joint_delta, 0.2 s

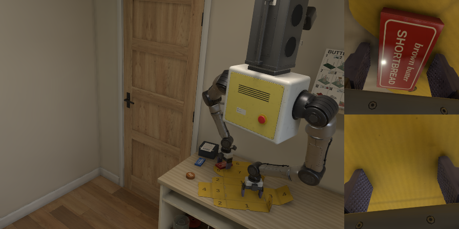R joints 22 2 -98 73 23 -69 45, 191 76 15, 0 0 -100, 71 -71 0, 89. L joints 49 48 -124 80 52 -27 55, 312 387 19, 0 0 -100, -17 -99 0, 78. Torso joints 762. Base. Camera -1137 -660 1076, 62 69 -38, 76 -65 6

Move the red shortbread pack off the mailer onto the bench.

R497497499482499513496501 L500502501503497498502500 T499 B500500500
